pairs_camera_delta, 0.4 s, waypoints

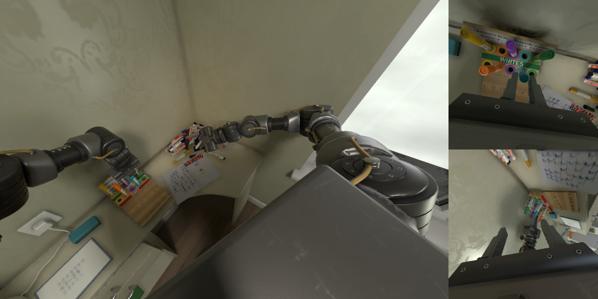R -155 -20 709, -91 27 31, 29 96 1, 70. L -444 119 707, -27 48 84, 54 -64 54, 23. Base. Camera 757, 0 -65 -76

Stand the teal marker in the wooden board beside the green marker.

R: position x=+0 y=+0 z=+0 rotation rx=+0.0 ry=-0.1 rz=+0.0 | L: position x=+25 y=-13 z=-54 rotation rx=+0.0 ry=-0.1 rz=-0.1 | base forward=+0 left=+0 turn_left=+0.0
